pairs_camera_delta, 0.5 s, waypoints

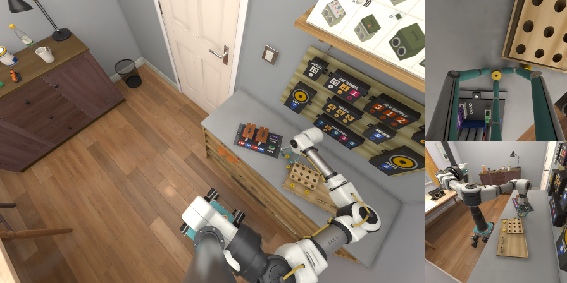R 480 94 1083, 0 41 91, -74 62 -27, 32, tips 0 -22 200, 19 12 199, -20 11 199. Base. Camera 1045, -1 -40 -92

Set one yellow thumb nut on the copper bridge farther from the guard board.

position x=+0 y=+1 z=+1 grip=-26 thumb thumb_x=+0 thumb_y=+10 thumb_z=+0 index index_x=-7 index_y=-4 index_z=+0 middle middle_x=+7 middle_y=-3 middle_z=+0 | base forward=+0 left=+0 turn_left=+0.0
